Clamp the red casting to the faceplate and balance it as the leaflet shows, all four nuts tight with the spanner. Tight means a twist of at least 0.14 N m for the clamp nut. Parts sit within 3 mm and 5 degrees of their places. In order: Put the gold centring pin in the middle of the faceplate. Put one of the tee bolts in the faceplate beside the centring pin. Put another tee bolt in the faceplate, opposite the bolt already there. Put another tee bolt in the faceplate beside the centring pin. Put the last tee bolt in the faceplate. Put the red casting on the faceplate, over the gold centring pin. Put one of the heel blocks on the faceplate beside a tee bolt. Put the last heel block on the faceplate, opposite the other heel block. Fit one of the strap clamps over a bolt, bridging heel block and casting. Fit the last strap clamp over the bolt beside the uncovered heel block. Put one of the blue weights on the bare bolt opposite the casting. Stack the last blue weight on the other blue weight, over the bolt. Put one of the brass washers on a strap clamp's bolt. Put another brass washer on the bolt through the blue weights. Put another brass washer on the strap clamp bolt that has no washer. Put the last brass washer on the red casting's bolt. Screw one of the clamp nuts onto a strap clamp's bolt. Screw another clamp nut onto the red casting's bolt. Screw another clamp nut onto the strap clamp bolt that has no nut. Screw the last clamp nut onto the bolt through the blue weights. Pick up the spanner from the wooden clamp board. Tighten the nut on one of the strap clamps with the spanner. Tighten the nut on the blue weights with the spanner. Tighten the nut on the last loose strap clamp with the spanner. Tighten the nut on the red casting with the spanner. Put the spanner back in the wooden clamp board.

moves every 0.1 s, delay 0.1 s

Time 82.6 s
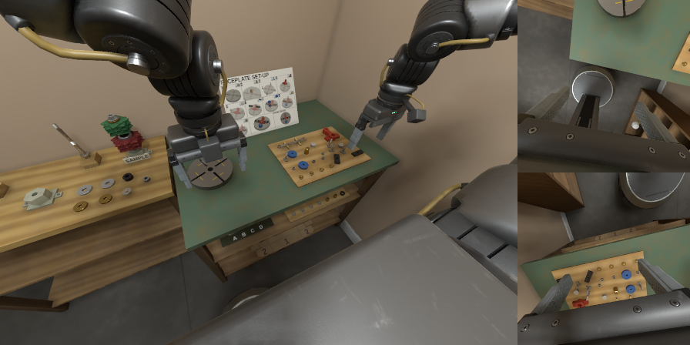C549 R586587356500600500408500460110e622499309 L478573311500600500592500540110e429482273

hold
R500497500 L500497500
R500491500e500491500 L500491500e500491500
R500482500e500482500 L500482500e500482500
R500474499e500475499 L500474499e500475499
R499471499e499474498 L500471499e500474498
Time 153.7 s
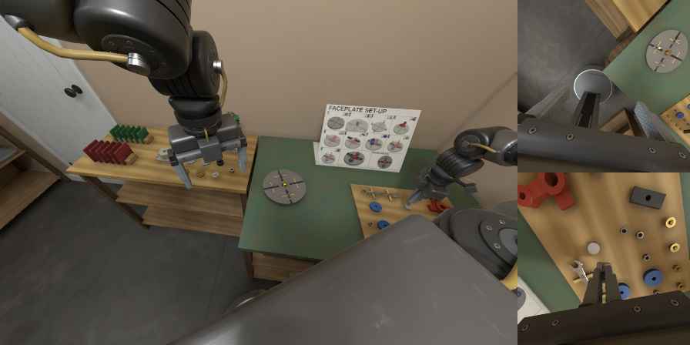C549 R650647342501600500467500406007e650552286 L478573311500600500592500540110e429482273

R444499522500512500500
R445500522500512500500
R444500522500512500500
R445500521500511500500
R445500521500511500500
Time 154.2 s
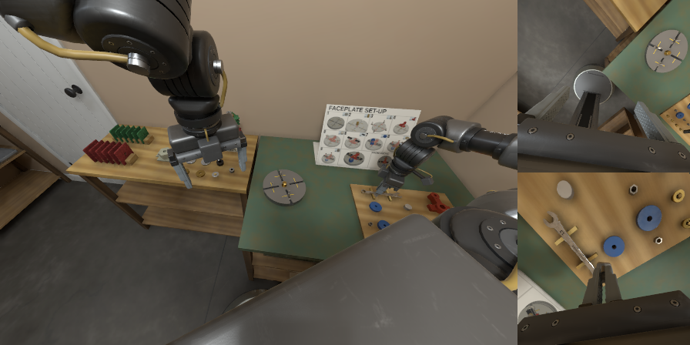C549 R626647352501600500451500413007e644553302 L478573311500600500592500540110e429482273

R445499521500512501500
R445499522500512501500e473499540
R445500522500511500500e469498539
R445499522500511500500e465498541
R445500521500512500500
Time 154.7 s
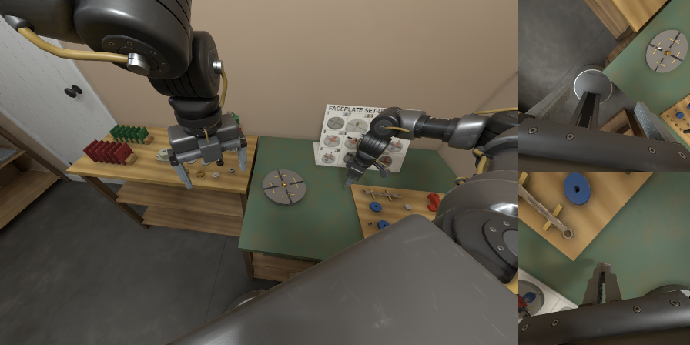C549 R598647362500600500434500425007e631554322 L478573311500600500592500540110e429482273

R445499521500512500500
R445500521500511500500
R446503521500510501500
R456515518501508501500
R469527512501506500500
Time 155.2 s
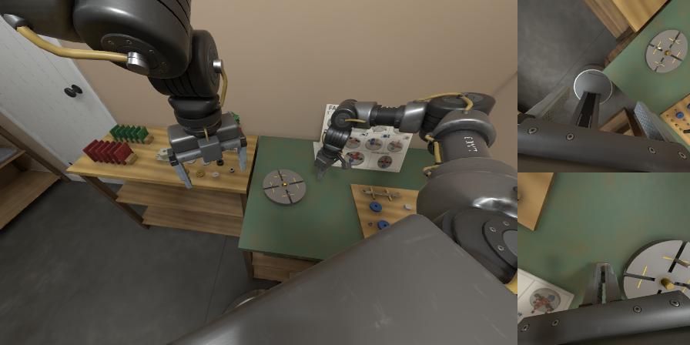C549 R568647374500600500420500440007e611555339 L478573311500600500592500540110e429482273

R485530506
R494525502
R500514500
hold
hold
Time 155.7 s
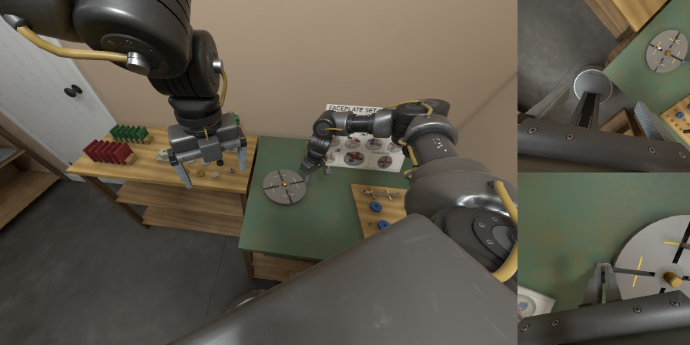C549 R560659377500600500417500444007e602562344 L478573311500600500592500540110e429482273

hold
hold
hold
R498500499499501500500
R496500499
R495499499
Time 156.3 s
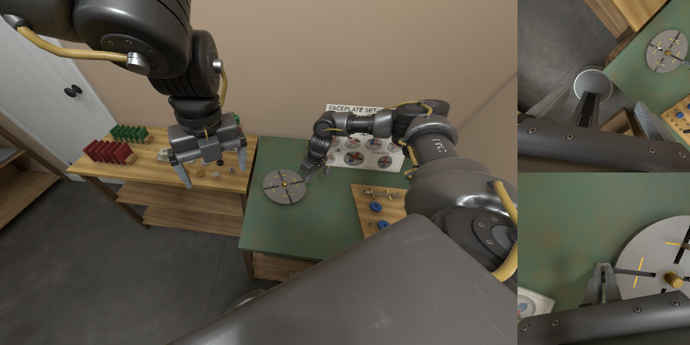C549 R560659378500600500417500445007e602562344 L478573311500600500592500540110e429482273

R496499499
R497500499
Re498497501
R499502500
R499502500
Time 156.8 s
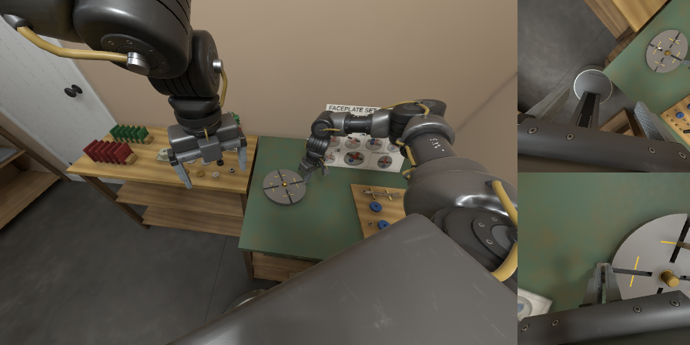C549 R558660377500600500416500445007e601562345 L478573311500600500592500540110e429482273

hold
hold
R500502500
R499501499
R498501499
R497501499
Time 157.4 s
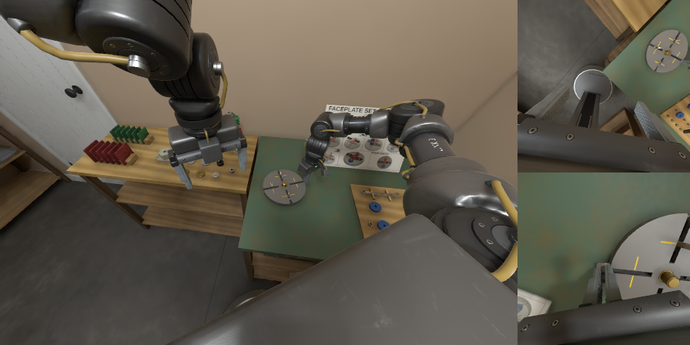C549 R558660377500600500416500445007e600562345 L478574311500600500592500540110e429482274

R496501499
R495501499
R494501498
R493501498
R494501498
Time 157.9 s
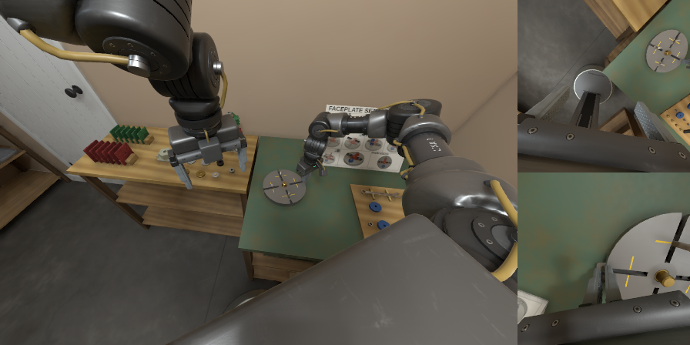C549 R556660377500600500416500445007e599562346 L478574311500600500592500540110e429482274

R494501499
R494500499
R494500498
R494500498
R494500498
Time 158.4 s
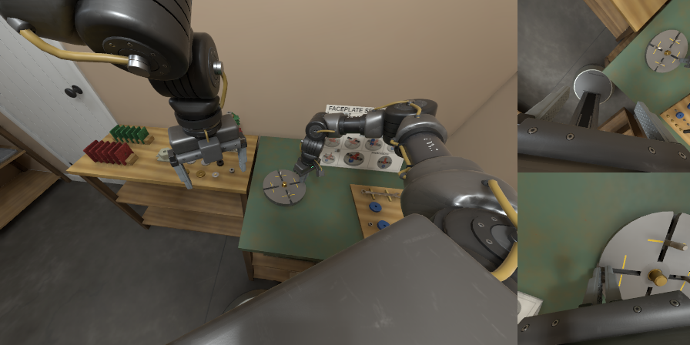C549 R553660376500600500416500445007e597562346 L478574311500600500592500540110e429482273

R494500499
R495500499
R495500499
R494500498
R494500498
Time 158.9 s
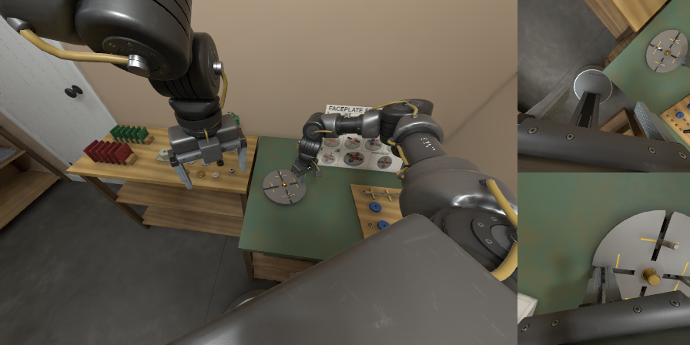C549 R550660375500600500416500445007e596563347 L478574311500600500592500540110e429482273

R494500498
R494500498
R494500498
R494500499
R494500499
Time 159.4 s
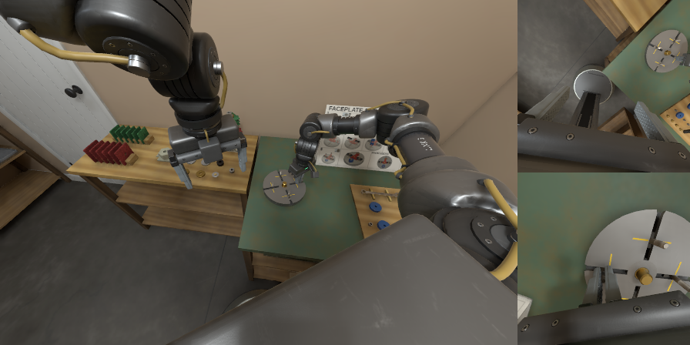C549 R547660375500600500416500445007e594563348 L478574311500600500592500540110e429482273

R495500499
R496500499
R497500499
R498500499500500500515
hold
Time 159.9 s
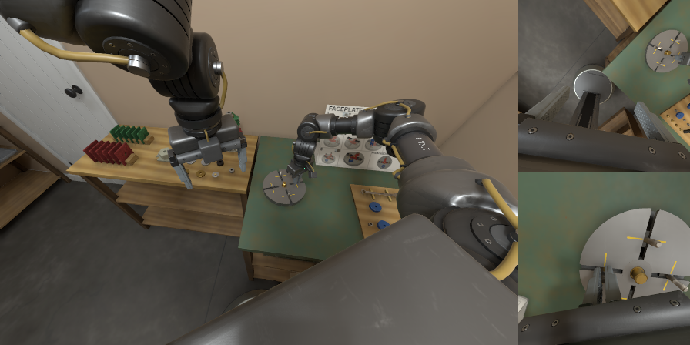C549 R545660374500600500416500445007e592563348 L478574311500600500592500540110e429482273

hold
hold
hold
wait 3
R500493500
R500486500
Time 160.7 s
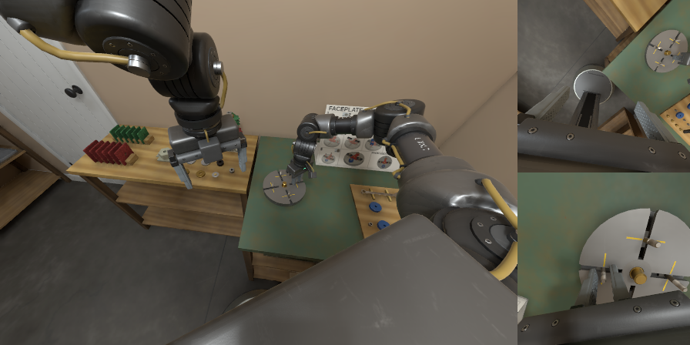C549 R545660374500600500416500445022e592564348 L478574311500600500592500540110e429482273

R500479500
R500477500500496500500
R500484500500477500500e503486500
R500493500500456500500e501488500
R500499499500443500500e497490502
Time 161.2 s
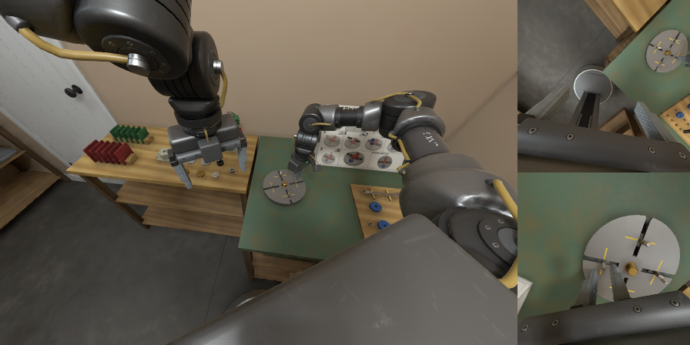C549 R545652374500600500423500436022e594558348 L478573311500600500592500540110e429482273

R499499500500439500512
R500500500500439500500
R500500500500439500500
R500500500500439500500e497493502
R500500500500440500500
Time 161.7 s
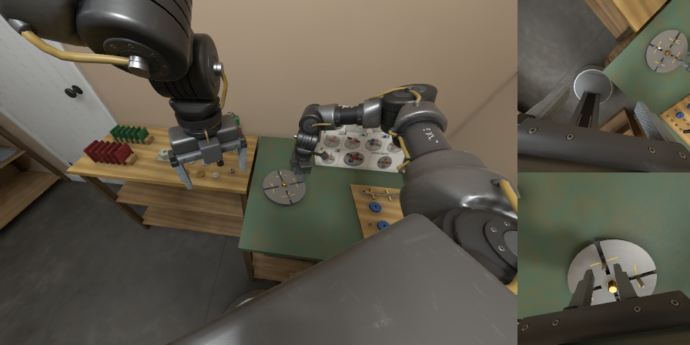C549 R545652374500600500524500403034e593555349 L478574311500600500592500540110e429482274

R500499500500440500500e497491502
R500499500500439500500
R500500499500438500500
R501498499500443500500e498489501
R506490499500463500500
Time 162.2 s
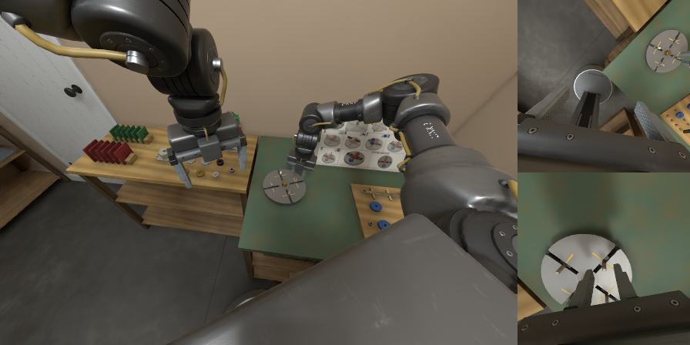C549 R545651374500600500596500471034e591550350 L478573311500600500592500540110e429482273

R512482498500485500500
R525485495
R535492492
R542498491
R542499492
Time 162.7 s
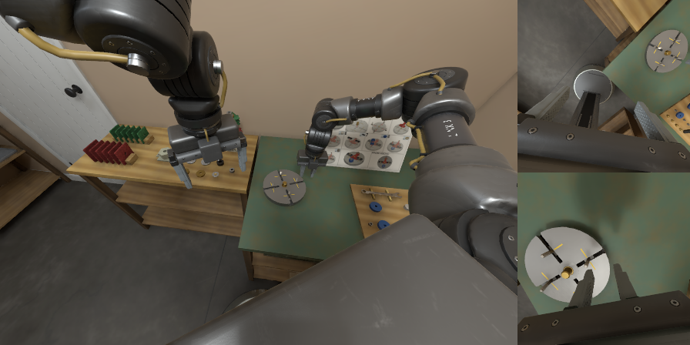C549 R556646372500600500600500493034e599546346 L478573311500600500592500540110e429482273

R543500492500501500500e537508478
R543500491
R542500491500501500500
R542500492
R542500492
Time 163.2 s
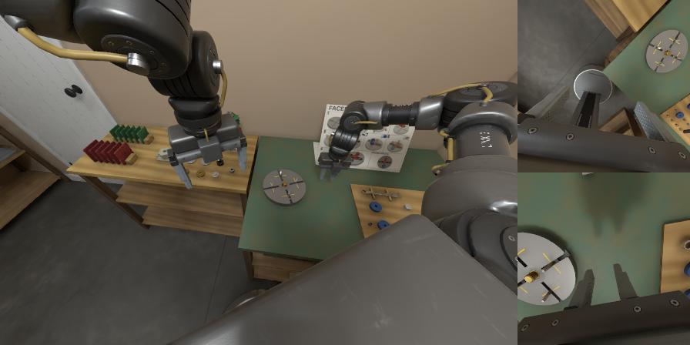C549 R577646368500600500600500492034e617548335 L478573311500600500592500540110e429482273

R542500492
R542500491500501500500
R542500491
R542499492
R542499492
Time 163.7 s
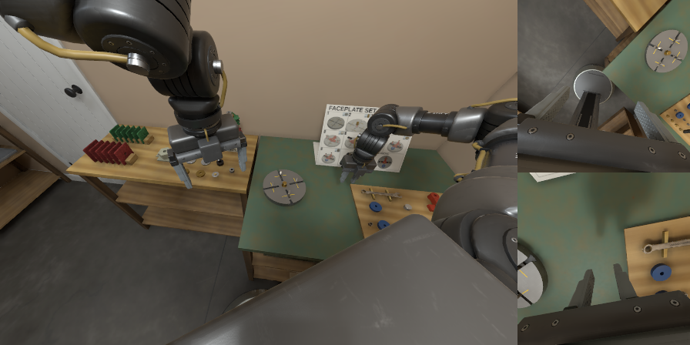C549 R596646364500600500600500491034e631550322 L478573311500600500592500540110e429482273

R542500492
R542500491500501499500
R542500492
R541500492500501500500
R542500491
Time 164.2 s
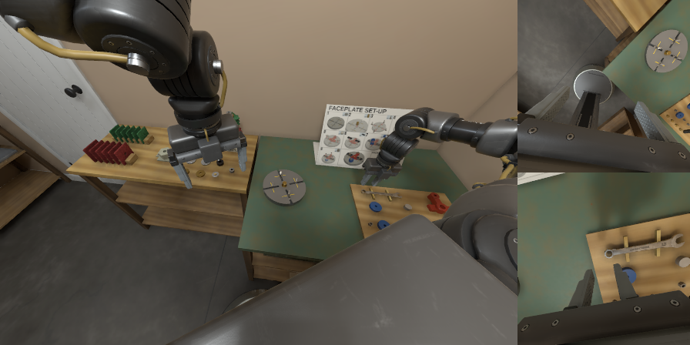C549 R619646360500600500600500490034e640552310 L478573311500600500592500540110e429482273

R542500491
R542500491
R542500492500501499500
R542500492
R542499492
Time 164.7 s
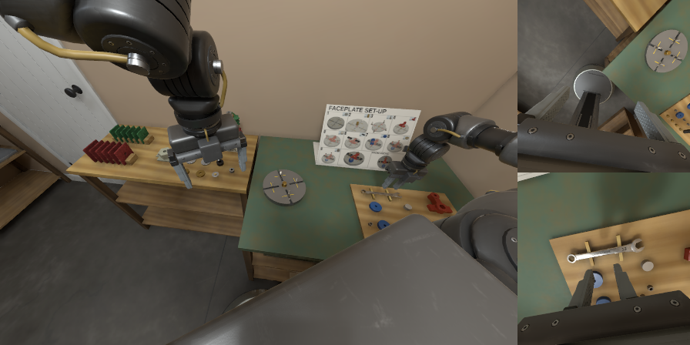C549 R640646355500600500599500489034e645554300 L478573311500600500592500540110e429482273

R542499491500501500500
R542500491
R542500492
R542500493
R542500492
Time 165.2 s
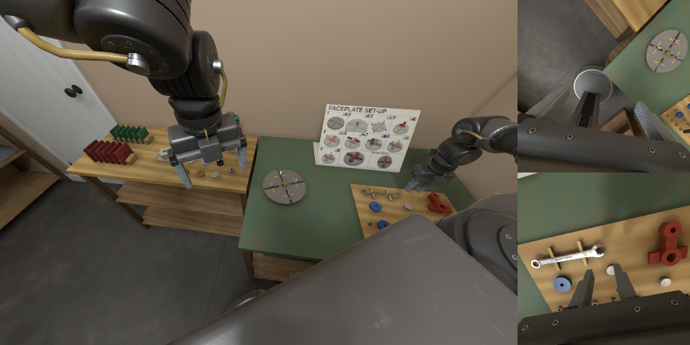C549 R661646351499600500599501488034e646555297 L478573311500600500592500540110e429482273

R541500492500501499500
R542500491
R542500492
R540505492
R536511494500501499500
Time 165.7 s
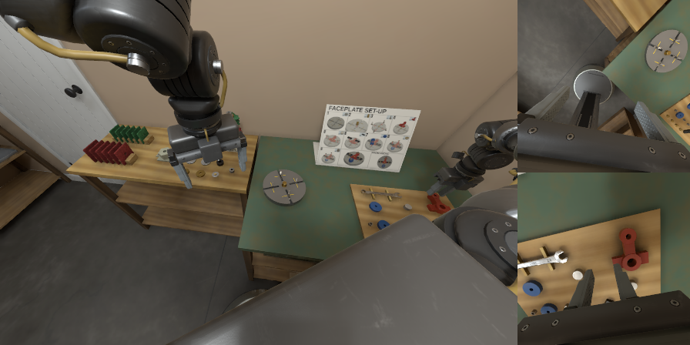C549 R682646347500600500599500487034e643555303 L478573311500600500592500540110e429482273

R525517496
R513520498e493516507
R504515498e498511501
hold
hold
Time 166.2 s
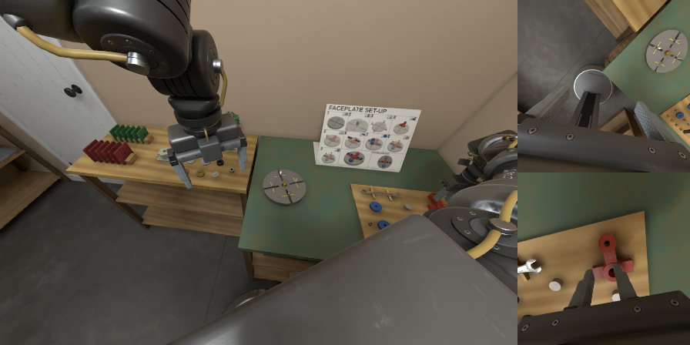C549 R691653345500600499599500486034e638561311 L478573311500600500592500540110e429482273

hold
hold
R500499500 L500501500
Re500502500 L500505500e500505501
Re500506500 L500510499e500510500
R500499500e500510501 L499514499e500515500
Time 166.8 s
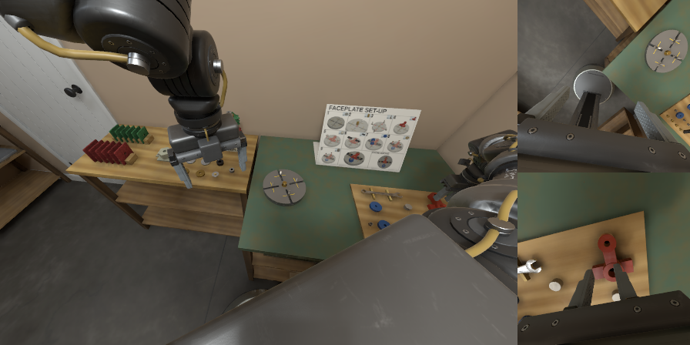C549 R691653345500600500599500486034e639561311 L478573311500600500592500540110e429482273

Re500512502 L499516500e500517499
Re499514503 L500518500e500519500
Re498514504 L500518500e500518500
R499500500e498513504 L500516500e500516500
Re498510504 L499512500e500512500
